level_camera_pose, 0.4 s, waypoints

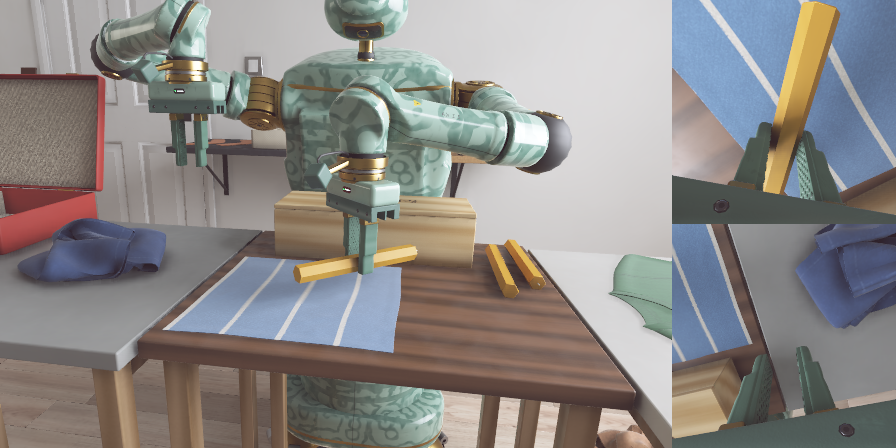R -237 93 757, 0 100 0, -98 0 18, 24. L 36 219 619, -1 100 0, -54 -1 84, 24. Base. Camera 272, 0 26 97, 100 -2 0
R441523439500600500402500518024 L509555405499600500446499584024 B500500500

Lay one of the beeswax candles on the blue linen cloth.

L496556410499600500496500600016
